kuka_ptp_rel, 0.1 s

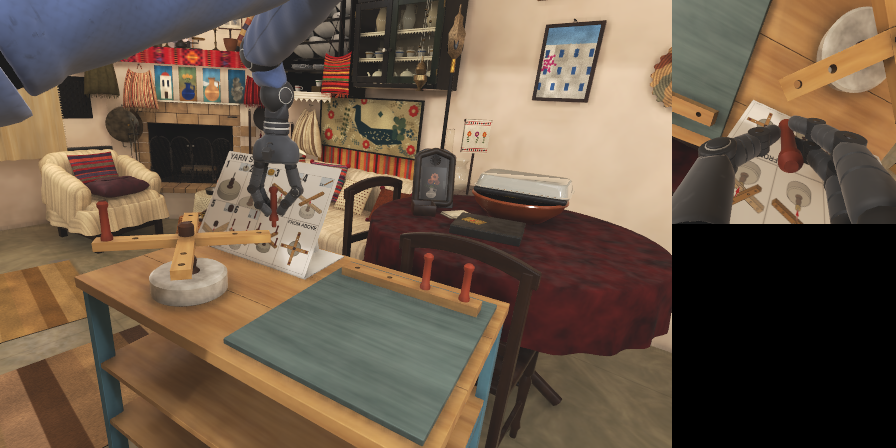R joints 116 6 -113 91 -69 26 51, 759 129 179, -1 1 -100, -55 83 1, 7, tips 0 -16 176, 15 15 177, -15 14 178. Torso joints 633. Base. Camera 188 -628 446, 69 66 -31, 70 -71 5

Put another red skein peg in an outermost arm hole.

PTP_REL {A1 0.12, A2 -1.50, A3 0.87, A4 -0.08, A5 -0.13, A6 0.31, A7 1.70}
GRIP(0.0)
SET_thumb({thumb_x 0.0, thumb_y 1.4, thumb_z -1.3})
SET_middle({middle_x 0.0, middle_y -1.0, middle_z -0.5})
